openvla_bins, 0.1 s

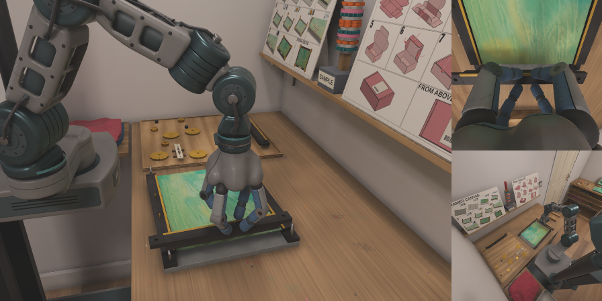R 14 136 703, 0 90 44, 88 21 -43, 29, tips 0 -23 155, 24 0 156, 0 25 156, -25 0 155. Base. Camera 520, 1 -90 -44

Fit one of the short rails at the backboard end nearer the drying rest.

129 133 131 129 127 126 22 128 128 128 128 128 128 128 128 128 128 128 128 128 128 128
